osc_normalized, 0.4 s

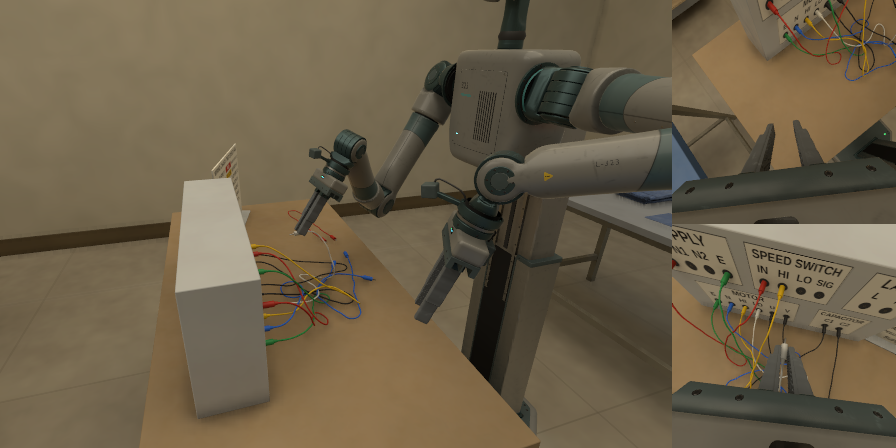R 601 -46 212, 55 5 -84, 9 -100 0, 12. L 495 413 245, 29 -18 -94, -50 -86 0, 34. Base. Camera 826 902 646, -30 -87 -40, -95 32 1

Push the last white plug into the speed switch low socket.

[0.474, -0.022, -0.038, 0.002, -0.002, -0.058, 0.99, 0.000, 0.000, 0.000, 0.000, 0.000, 0.000, 0.46, 0.000, 0.000, 0.000]
